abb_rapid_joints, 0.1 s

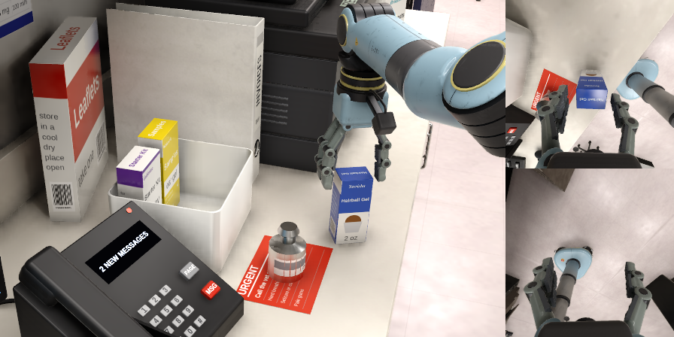R joints 29 0 85 0 -115 0, 516 -241 215, 0 0 -100, 0 -100 0, 104. L joints -10 44 100 44 -88 -2, 322 462 110, -1 0 -100, -16 -99 0, 71. Torso joints 705. Camera -493 911 634, 82 -29 -49, -32 -95 3
T_ROB_R: MoveAbsJ [29.4,0.0,85.4,0.0,-114.8,0.0], vmax, fine, tool0;
T_ROB_R: g_MoveTo 104.0;
T_ROB_L: MoveAbsJ [-10.0,44.4,100.3,43.8,-87.8,-2.0], vmax, fine, tool0;
T_ROB_L: g_MoveTo 70.5;
Set_torso [705.0];

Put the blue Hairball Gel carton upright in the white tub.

T_ROB_L: MoveAbsJ [-9.6,42.5,98.4,41.9,-86.9,-3.4], vmax, fine, tool0;
